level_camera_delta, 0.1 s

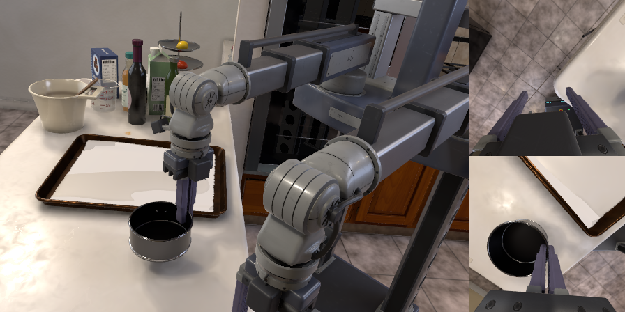R -38 449 594, 0 100 0, 74 -1 68, 4. L 95 449 329, 0 100 0, -73 0 68, 80. Camera 531, 6 47 88, 99 -12 0

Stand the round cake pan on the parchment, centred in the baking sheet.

R489500539499500501496 L500500500500500500500
